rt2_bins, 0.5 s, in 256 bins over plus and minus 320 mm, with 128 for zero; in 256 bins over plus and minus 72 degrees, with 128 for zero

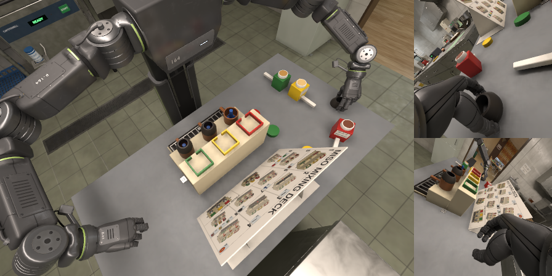R 448 -449 201, 0 0 -100, 34 94 0, 22, tips 13 22 104, 20 57 105, 6 56 105, -9 34 55, -18 33 50. L 516 455 17, 0 0 -100, -65 76 0, 54, tips 13 -2 105, 20 -69 106, 5 -69 105, -8 -34 55, -18 -32 50. Base. Camera 626 -273 750, -43 22 -88, 62 78 -10

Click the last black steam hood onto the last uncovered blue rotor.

0 128 128 128 128 128 128 186 128 128 128 128 128 128 128 128 128 128 128 128 128 128 128 122 123 140 128 127 123 143 128 120 128 128 130 128 128 133 127 128 128 127 128 128 127 128 128 128
